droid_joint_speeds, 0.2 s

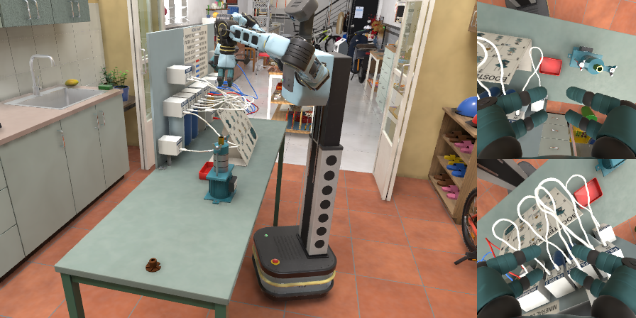R joints 129 20 -103 92 126 -91 32, 419 -26 421, 1 0 -100, 80 59 1, 36, tips 19 -26 111, 19 26 111, -19 27 111, -19 -26 111. L joints 130 55 -107 106 115 -97 -52, 438 233 408, 4 -1 -100, 19 98 -1, 22, tips 19 19 109, 19 -19 109, -19 -20 109, -19 20 109. Torso joints 789. Base. Camera 593 1660 722, -14 -91 -40, -99 14 3

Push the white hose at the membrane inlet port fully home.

[0.30, 0.69, -0.31, 0.65, 0.03, 0.10, 1.16, 0.67, 0.000, 0.000, 0.000, 0.000, 0.000, 0.000, 0.000, 0.000, 0.000, 0.000, 0.000, 0.000, 0.21, 0.25, 0.01, 0.26, 0.15, -0.22, 0.51, 0.80, 0.000, 0.000, 0.000, 0.000, 0.000, 0.000, 0.000, 0.000, 0.000, 0.000, 0.000, 0.000, 0.001, 0.000, 0.000, 0.00]
